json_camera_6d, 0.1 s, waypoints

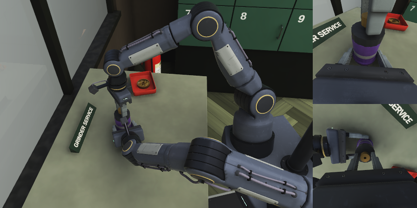R -134 23 1021, 1 70 71, -53 -60 60, 35. L -132 90 1080, -28 -32 91, 95 -23 21, 68. Base. Camera 845, -1 -70 -71
{"right": {"position": [-0.134, 0.023, 1.021], "rotation": [-0.850, 0.381, -0.364, -0.527, -0.600, 0.602], "gripper": 0.035}, "left": {"position": [-0.132, 0.090, 1.080], "rotation": [-0.143, -0.920, -0.366, 0.950, -0.231, 0.209], "gripper": 0.068}, "base": [0.000, 0.000, 0.000]}

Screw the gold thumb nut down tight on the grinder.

{"right": {"position": [-0.134, 0.022, 1.020], "rotation": [-0.670, 0.533, -0.516, -0.742, -0.470, 0.478], "gripper": 0.035}, "left": {"position": [-0.132, 0.092, 1.082], "rotation": [-0.144, -0.922, -0.361, 0.950, -0.230, 0.210], "gripper": 0.059}, "base": [0.000, 0.000, 0.001]}
